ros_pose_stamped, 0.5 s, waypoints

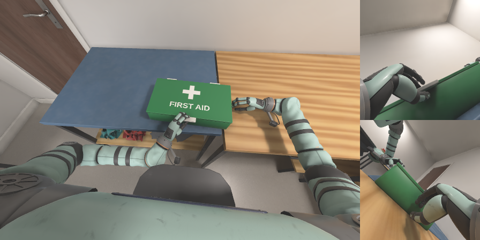R 481 -221 854, 11 71 -70, 10 69 72, 20, tips 13 23 104, 18 55 105, 3 56 105. L 370 8 895, 75 -57 -34, -40 3 -92, 17, tips 12 -23 105, 18 -54 105, 2 -52 104. Base. Head 6 54. Camera 130 5 1342, 47 6 -88, 10 -99 -2
right_pose: {position: {x: 0.4812, y: -0.2213, z: 0.8539}, orientation: {x: 0.066, y: 0.918, z: 0.389, w: 0.031}}
right_gripper: {position: 0.0200}
right_thumb: {thumb_x: 0.0129, thumb_y: 0.0231, thumb_z: 0.1040}
right_index: {index_x: 0.0176, index_y: 0.0554, index_z: 0.1053}
right_middle: {middle_x: 0.0033, middle_y: 0.0559, middle_z: 0.1054}
left_pose: {position: {x: 0.3704, y: 0.0084, z: 0.8948}, orientation: {x: -0.442, y: 0.690, z: -0.539, w: 0.195}}
left_gripper: {position: 0.0174}
left_thumb: {thumb_x: 0.0125, thumb_y: -0.0230, thumb_z: 0.1048}
left_index: {index_x: 0.0176, index_y: -0.0543, index_z: 0.1049}
left_middle: {middle_x: 0.0017, middle_y: -0.0516, middle_z: 0.1041}
base: {forward: 0.0000, left: 0.0000, turn_left: 0.000}
head: {pan: 0.101, tilt: 0.949}

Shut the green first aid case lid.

right_pose: {position: {x: 0.4816, y: -0.2208, z: 0.8539}, orientation: {x: 0.066, y: 0.919, z: 0.388, w: 0.031}}
right_gripper: {position: 0.0198}
right_thumb: {thumb_x: 0.0129, thumb_y: 0.0233, thumb_z: 0.1040}
right_index: {index_x: 0.0179, index_y: 0.0560, index_z: 0.1053}
right_middle: {middle_x: 0.0033, middle_y: 0.0566, middle_z: 0.1058}
left_pose: {position: {x: 0.3564, y: 0.0159, z: 0.8958}, orientation: {x: -0.447, y: 0.690, z: -0.536, w: 0.191}}
left_gripper: {position: 0.0303}
left_thumb: {thumb_x: 0.0124, thumb_y: -0.0128, thumb_z: 0.1045}
left_index: {index_x: 0.0177, index_y: -0.0659, index_z: 0.1055}
left_middle: {middle_x: 0.0042, middle_y: -0.0556, middle_z: 0.1011}
base: {forward: 0.0000, left: 0.0002, turn_left: 0.000}
